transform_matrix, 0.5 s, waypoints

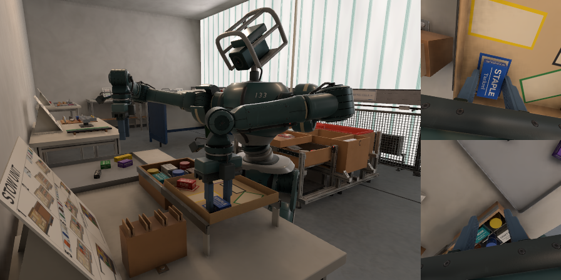R 397 -368 983, -1 0 -100, -84 -54 1, 46. L 538 99 876, 0 -1 -100, -88 48 -1, 40. Base. Camera 1072 376 1169, -85 -48 -21, -49 87 -1
right matrix: 0.544 -0.839 -0.007 0.397 -0.839 -0.544 -0.002 -0.368 -0.002 0.006 -1.000 0.983; gripper: 0.046
left matrix: -0.479 -0.878 0.001 0.538 -0.878 0.479 -0.011 0.099 0.009 -0.007 -1.000 0.876; gripper: 0.040
base: 0.000 0.000 0.000

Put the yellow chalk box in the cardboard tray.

right matrix: 0.276 -0.961 -0.008 0.374 -0.961 -0.276 0.000 -0.397 -0.002 0.007 -1.000 0.971
left matrix: -0.478 -0.878 0.002 0.529 -0.878 0.478 -0.012 0.117 0.009 -0.008 -1.000 0.925
